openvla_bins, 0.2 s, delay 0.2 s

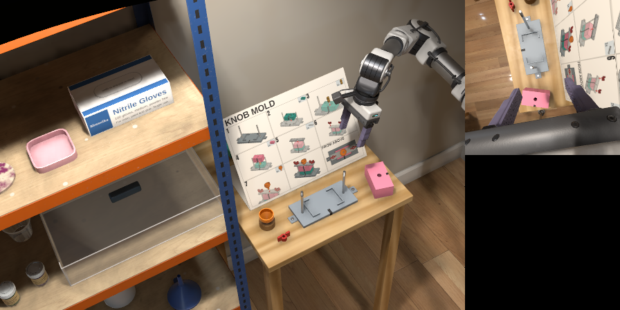R 340 -60 1874, -14 75 64, -49 -62 62, 74. Base. Camera 1611, -9 -66 -75

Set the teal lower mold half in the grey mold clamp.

128 128 128 128 128 128 172 130 120 130
